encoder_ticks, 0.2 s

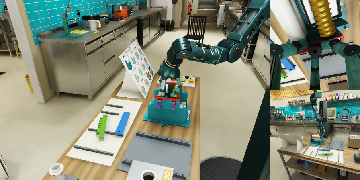R joints -91 32 75 -41 -103 -101, 146 475 164, 0 1 -100, -100 0 0, 29, tips 0 -25 152, 19 11 152, -19 11 152. Torso joints 824. Base. Camera -515 922 603, 81 -35 -47, -41 -91 -3
1017,2416,2904,1578,874,902,29,0,-25,152,19,11,152,-19,11,152,824,0,0,2048

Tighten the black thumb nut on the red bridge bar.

1017,2416,2904,1579,874,901,29,0,-25,152,19,11,151,-19,10,151,824,0,0,2048
